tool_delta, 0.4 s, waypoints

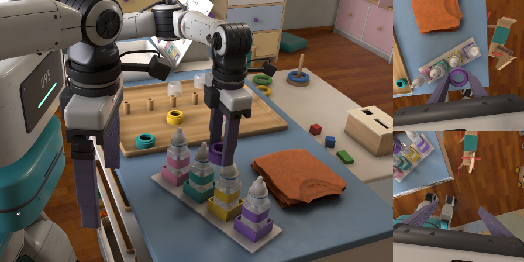R -118 437 546, 0 100 0, -6 0 -100, 128. L 82 563 844, -1 100 0, 38 1 -92, 54. Base. Camera 760, 3 52 85, 100 -5 0

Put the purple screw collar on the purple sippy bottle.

R500500500500500500500 L508577504499501485490 B500500500
